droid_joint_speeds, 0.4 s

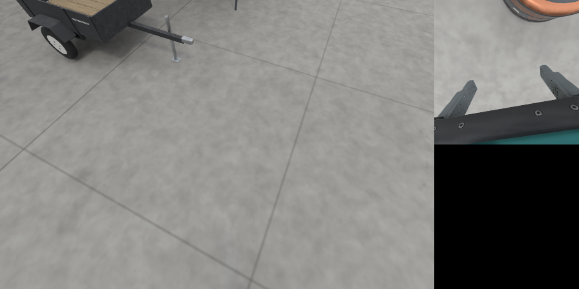R joints 133 -2 123 0 59 -46, -298 -378 766, 0 0 -100, 100 5 0, 110. Base. Camera 633 601 1798, 42 23 -88, 48 -88 0

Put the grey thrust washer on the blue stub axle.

[0.00, 0.00, 0.00, 0.00, 0.00, 0.00, 0.00, -0.210, -0.078, -0.005]
